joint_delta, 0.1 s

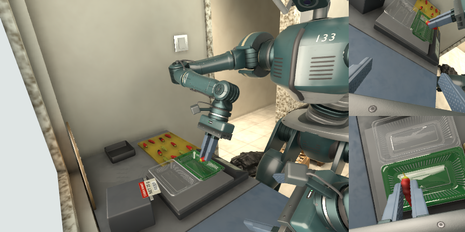R joints 84 35 -99 122 -128 84 93, 436 -100 104, 45 -2 -89, -3 -100 1, 13. L joints 43 44 -41 86 112 -76 131, 485 147 131, -5 -85 -52, -94 -14 32, 110. Torso joints 329. Base. Camera 780 341 438, -47 -82 -32, -84 52 -12

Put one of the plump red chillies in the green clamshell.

R498493501494498494491498
